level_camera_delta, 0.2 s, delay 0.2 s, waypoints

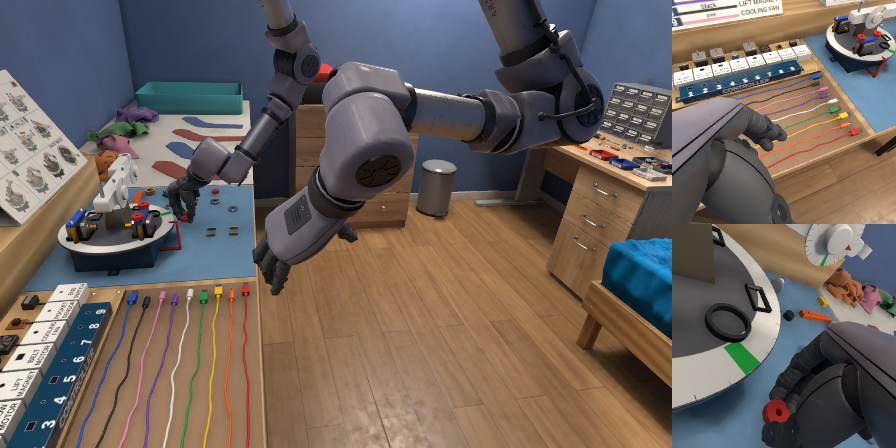R -388 524 1009, -3 100 2, -83 -4 55, 16, tips 14 26 125, 21 58 126, 5 56 125, -12 41 57, -28 40 52. L -21 300 498, 22 81 55, 94 -32 9, 96, tips 15 12 123, 26 -105 124, 5 -106 125, -16 -106 122, -40 -102 103. Base. Camera 568, 2 46 89, 100 -5 0

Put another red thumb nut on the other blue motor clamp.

R492420476497455492485t502520495i499491497m500492496r500501499l500500500 L500501499500499500500 B500500500
